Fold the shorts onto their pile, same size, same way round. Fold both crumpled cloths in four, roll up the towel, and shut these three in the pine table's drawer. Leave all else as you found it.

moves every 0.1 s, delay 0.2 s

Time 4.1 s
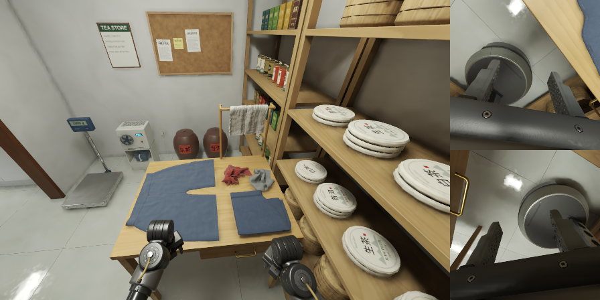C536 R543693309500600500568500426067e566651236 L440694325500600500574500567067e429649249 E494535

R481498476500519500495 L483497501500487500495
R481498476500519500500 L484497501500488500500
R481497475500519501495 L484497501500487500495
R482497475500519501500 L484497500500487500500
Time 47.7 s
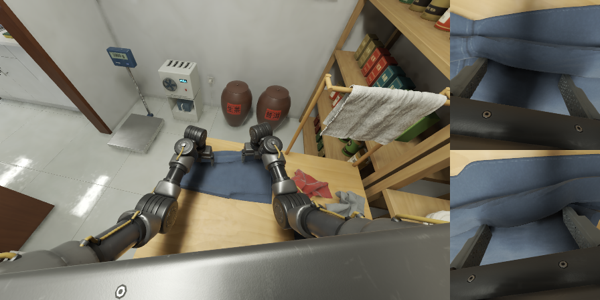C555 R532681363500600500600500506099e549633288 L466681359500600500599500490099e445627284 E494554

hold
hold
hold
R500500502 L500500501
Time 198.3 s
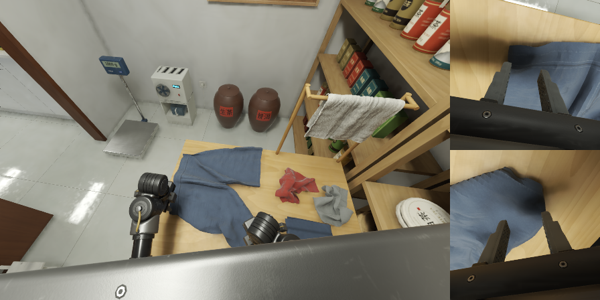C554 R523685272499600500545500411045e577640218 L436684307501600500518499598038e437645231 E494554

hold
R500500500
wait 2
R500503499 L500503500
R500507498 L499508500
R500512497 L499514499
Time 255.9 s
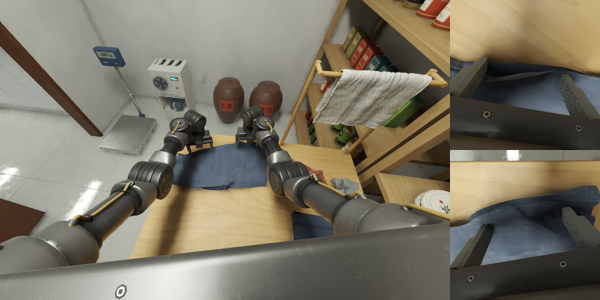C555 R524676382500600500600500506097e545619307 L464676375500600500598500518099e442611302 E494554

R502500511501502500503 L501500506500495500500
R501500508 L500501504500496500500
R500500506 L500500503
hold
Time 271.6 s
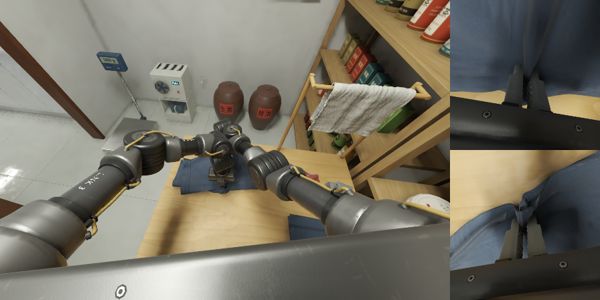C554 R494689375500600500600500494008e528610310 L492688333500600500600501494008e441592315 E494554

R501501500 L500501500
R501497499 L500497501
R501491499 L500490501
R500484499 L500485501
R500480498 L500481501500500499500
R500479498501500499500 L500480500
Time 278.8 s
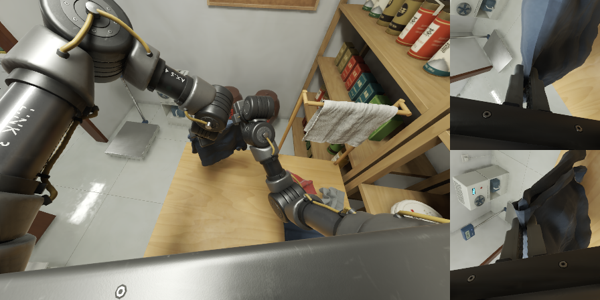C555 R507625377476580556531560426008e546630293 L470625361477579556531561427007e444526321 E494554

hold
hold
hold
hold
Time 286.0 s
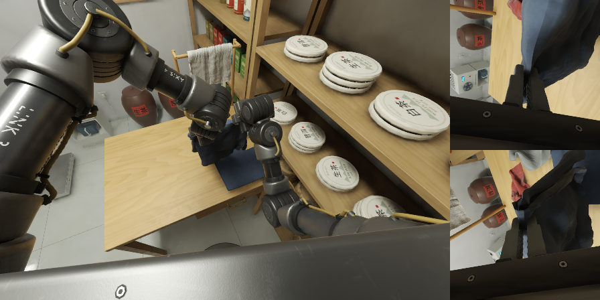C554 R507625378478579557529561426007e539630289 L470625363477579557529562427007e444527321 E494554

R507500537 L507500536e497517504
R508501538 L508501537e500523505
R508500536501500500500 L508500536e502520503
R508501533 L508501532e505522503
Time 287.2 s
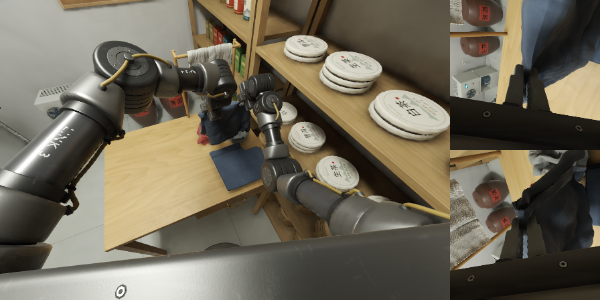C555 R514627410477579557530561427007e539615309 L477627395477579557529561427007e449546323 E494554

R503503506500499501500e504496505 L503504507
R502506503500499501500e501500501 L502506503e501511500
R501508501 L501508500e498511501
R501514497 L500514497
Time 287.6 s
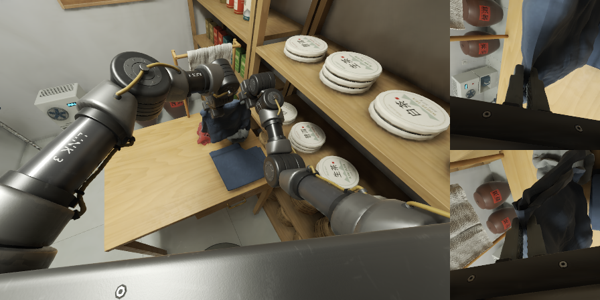C555 R515628414477579557530561427007e540612312 L478628399476579556530561427007e454549322 E494554

R501520494 L502520495
R503526492 L504525492
R504526491 L505526491
R505526490 L504525490501500500500
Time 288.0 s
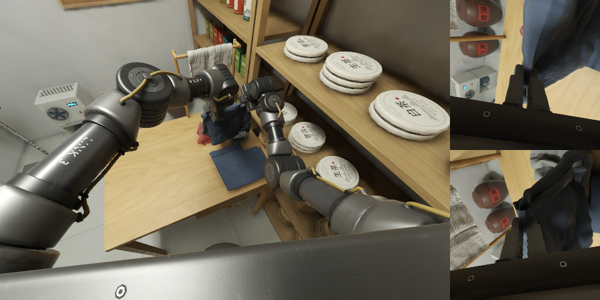C555 R516634414476579556530561427007e542614310 L479634399476579556530561427007e454554322 E494554

R504522490501500500500 L504522490e496519499
R504519489 L504520488
R504518487 L504518487501500500500
R506517486501501501500 L506517486
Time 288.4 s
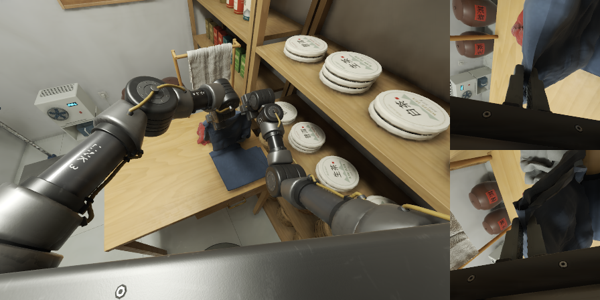C555 R517644410476579557530562428007e543621304 L480644395476579557530562427007e454563321 E494554

R507517484 L507517484
R508516482 L508517482501500501500
R507516481501500500500 L507516481
R508516480501500500500 L508515480
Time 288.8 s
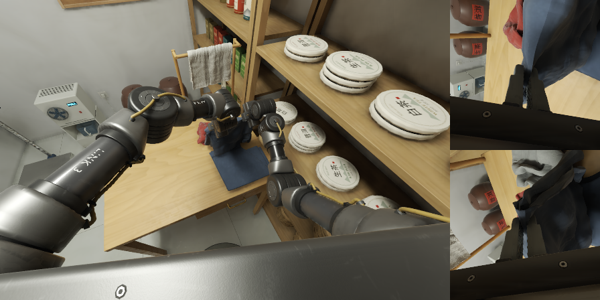C555 R520650406476578558530563428007e544625299 L482650390476578558531562428007e454566320 E494554

R508515479 L508514479
R508512480501500501500 L508512479501501500500e500513497
R507510482 L507510481e499513497
R506507486 L505507486501500501500e500510497
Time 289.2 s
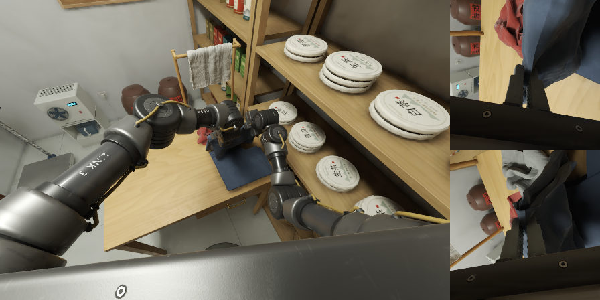C555 R523657397476577559530563429007e545631289 L486657382476577558530563429007e455571319 E494554

R504505489 L504505490
R502503494 L503502494
hold
hold
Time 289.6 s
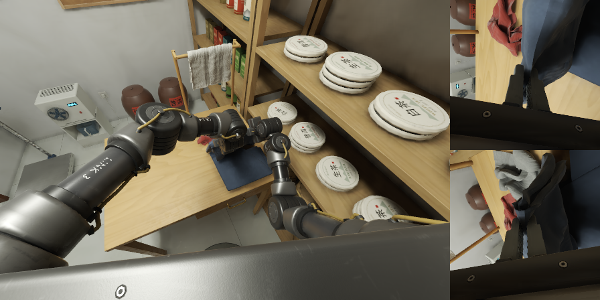C554 R525659393475577559530564429007e544634285 L488660377475577559529564429007e455574318 E494554

hold
L499500500
hold
hold
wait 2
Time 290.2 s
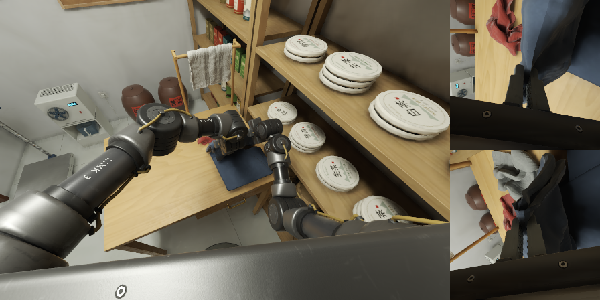C555 R525660392475577559530564429007e544634285 L488660377475577559529564429007e455575318 E494554

Le492511499
Le486519498
L500500500e483526496
Le484527494
Le484528493
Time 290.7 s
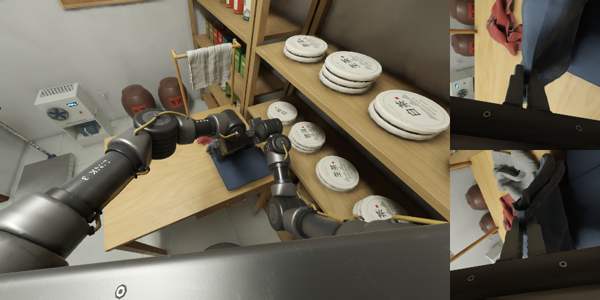C555 R525660392475577559530564429007e544634285 L488660377475577559529564429007e453578318 E494554

Le484527492
Le484530490
R501500499 Le480540485
Le480541483
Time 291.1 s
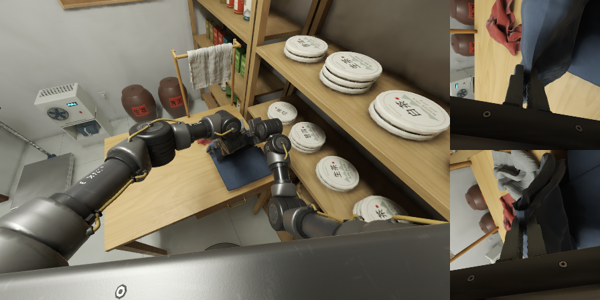C555 R525660392475577559530564429007e544634285 L489659377476577560529564429007e448587315 E494554

Le486527487
Le488525487
Le489523487
Le490521488
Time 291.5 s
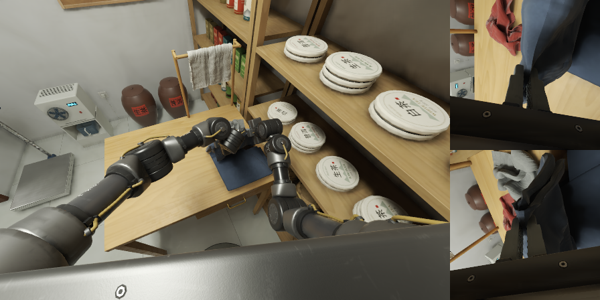C555 R525660392475577559530564429007e545634284 L488660377475577559530564429007e442601309 E494554

Le491519488
Le492517489
Le493515489
R500500499 L500501498
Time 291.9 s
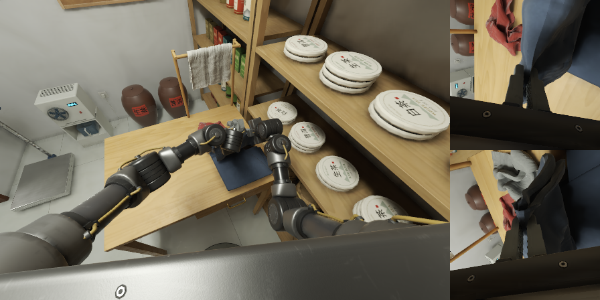C555 R525660392475577559530564429007e544634285 L488660377475577559530564429007e440606306 E494554

R501502497 L501502496
R503505494501501500500 L503505494
R504508491e506507489 L504508491
R505511487e506508486 L505511488501500500500
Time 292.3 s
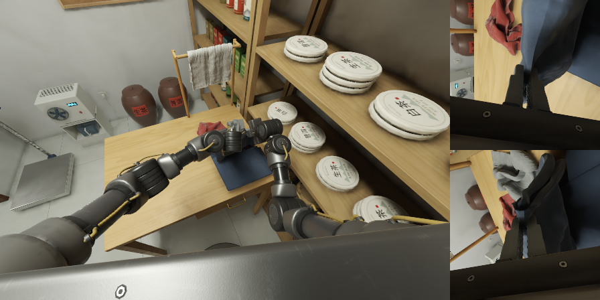C555 R525660392475577559530564429007e544634284 L488660376475577559530564429007e438611303 E494554

R506513485501500501500 L505513485
R507515484 L506515484
R507515484501500501500 L506516483
R506515484 L507515484501501500500
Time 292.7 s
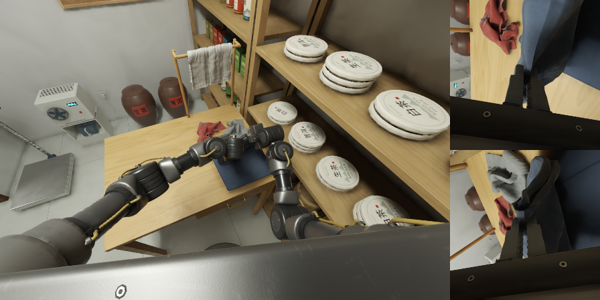C555 R527665387475576560529565430007e546637279 L490665371475576560530565430007e438612301 E494554

R507516483501500500500 L507515484
R507515483502501500500 L506515484
R507515483 L506515483
R506515483501501501500 L507515483
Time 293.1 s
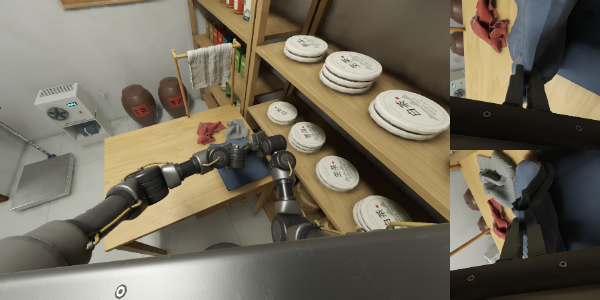C555 R530671381475575561529566431007e546639272 L492671365475576561529565430007e438614299 E494554

R507515484501500501500 L507515483501500501500
R507515484501500501500 L507515484
R507515484 L507515483501500501500
R507515483501500501500 L507514483501500500500
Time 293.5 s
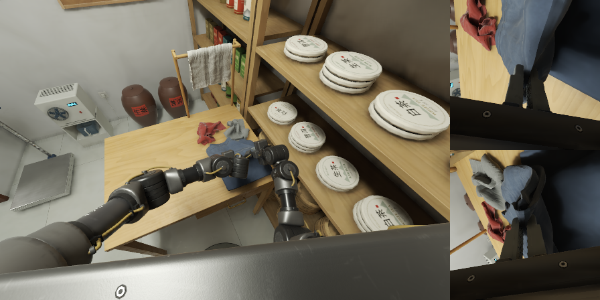C555 R533676375475574562528567432007e548642265 L495677359475575561529566431007e440616297 E494554

R507515483501500501500 L506514483502500500500
R506515483502500501500 L506514483502500501500
R506515483e507503481 L507515483
R507515483 L507515483501500501500
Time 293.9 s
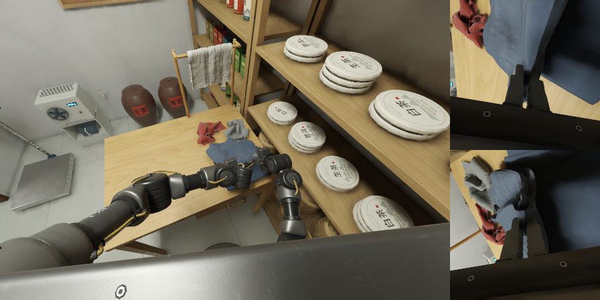C555 R535682368474573563528568432007e548643258 L498682353475574563529567432007e442618295 E494554

R507514483501500501500 L507514483
R507514483 L507514483502501501500
R507515483502501501500 L506514483
R506514484 L506513484
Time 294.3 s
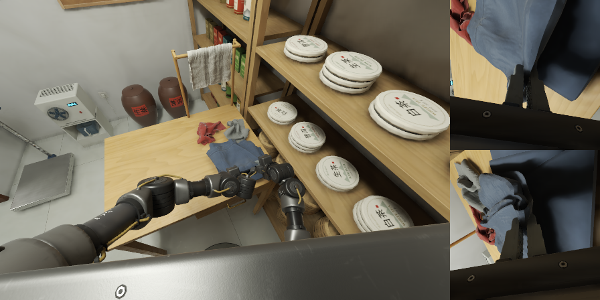C555 R538688362473572564528569433007e550644251 L500688347474573564528569433007e445619293 E494554

R506511487 L506510487501500500500
R505508490 L505508490
R503506493 L503506493
R501504495 L502504496
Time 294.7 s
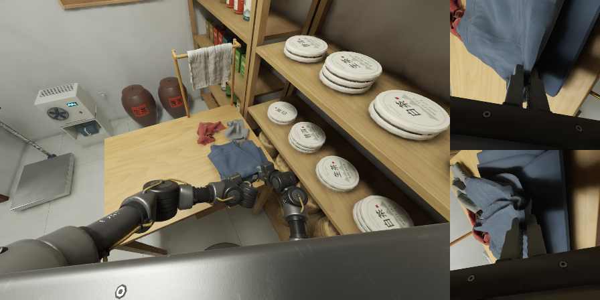C554 R540693356473571565527571434007e552645245 L503693341474571565527571435007e449621291 E494554

hold
hold
hold
R501500500 L500500499
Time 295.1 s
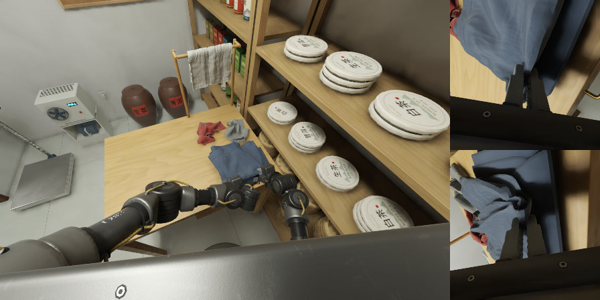C555 R541694355473571565527571434007e552645244 L503694340474571565527571435007e450621290 E494554

hold
hold
L500500499
hold
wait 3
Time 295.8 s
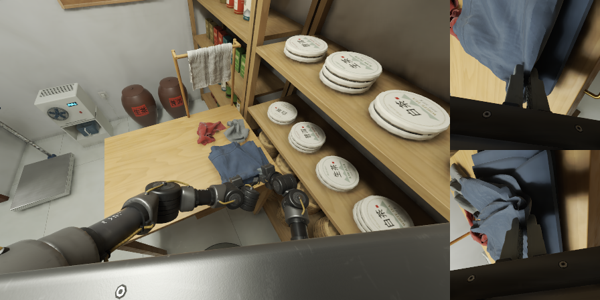C555 R541694355473571565527571434007e552645244 L503694340474571565527570435007e449621290 E494554

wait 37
R501500499 L501500499
R502501497 L502501497
R504502495 L504502495
R505502494 L505503494
R506502494 L506503494
R505502494 L506503494
R504502495 L505502495
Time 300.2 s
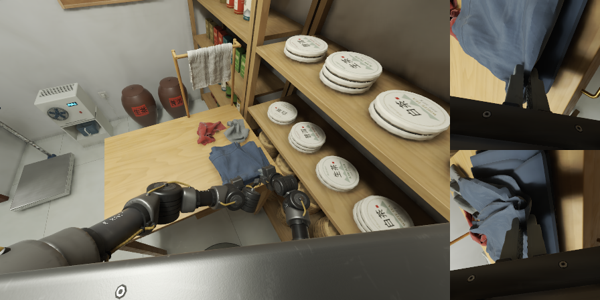C555 R542695354473571565527571434007e553645243 L504695339474571565527571435007e451621289 E494554

R503502496 L503501496
L502500498
L501500499500500500500
hold
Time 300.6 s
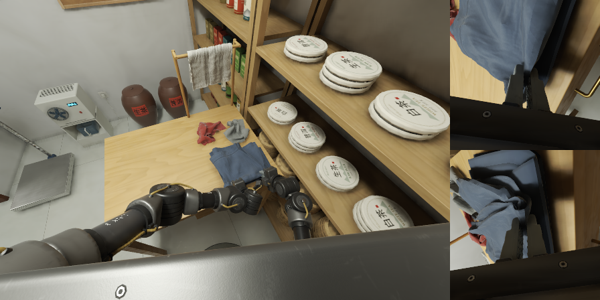C555 R543696352473571565527571435007e554645241 L506696337473571565527571435007e453621288 E494554

hold
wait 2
R501499499500500500508
hold
R501500499500500500512 L501500499500500500515
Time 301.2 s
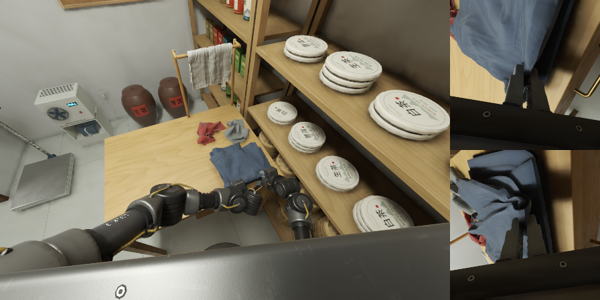C555 R544696352473571565527571434007e554645241 L506696337473571565527571435007e453621288 E494554

R501500499
R501498498501500500512 L502498497500500500527
R502495495 L502495495
R504491491500500500505 L503491491500500500513
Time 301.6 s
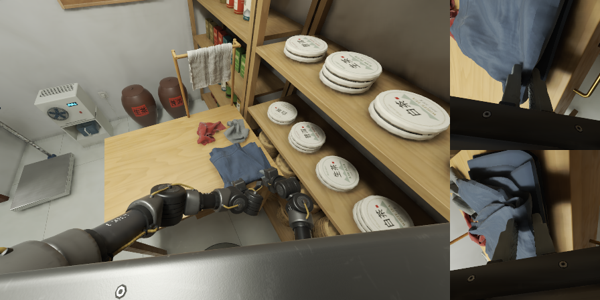C555 R544696351473571565527571435028e554645241 L506696336473571566527571435019e453621288 E494554

R506486485 L505486485
R508482480500500499505 L508482480500500500505
R507481479499498497500 L507482480499498496500
R506483482498495493504 L504484483497496492504
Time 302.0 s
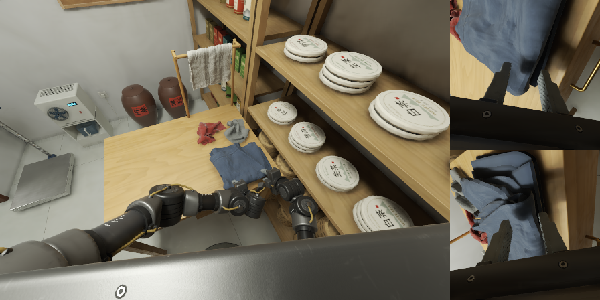C555 R546692347473571565527571435043e555645237 L508692332474571565527571435044e452622288 E494554

R504486486496493490500 L498487485496494488500
R502489487495493489504 L493488485495494487504
R500489487495492488500 L486489484495493486500
R499489486495492488505 L482490483495493486504
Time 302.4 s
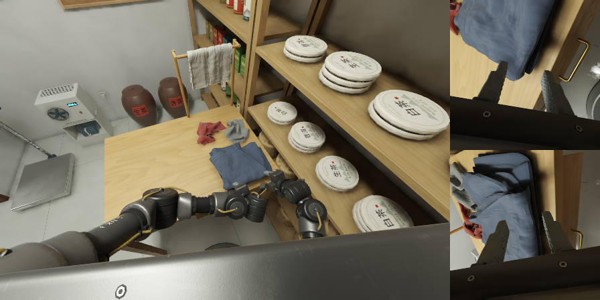C554 R548686341476575562537566434051e557644232 L509686326478576561538565434052e447624287 E494554

R497490486495492488500 L478490481496493485500
R496491487496492488500 L475491481496493486503
R495493491496493489500 L473493483496493487500
R495495493496494491504 L475495486496494489500
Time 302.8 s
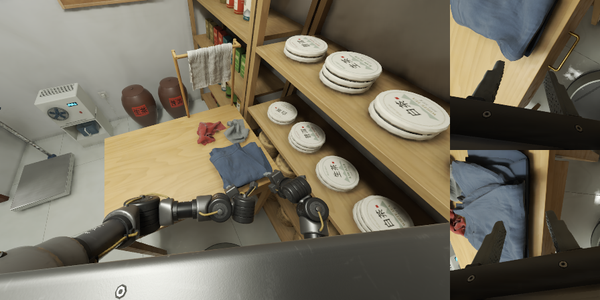C554 R547682336483582554553554435056e559644231 L502682319488583555555551434059e434629283 E494554

R496497496497496493500 L480497490497496492500
R497498497498497495500 L486498493498498494500
R499499498 L493499496
L498500498
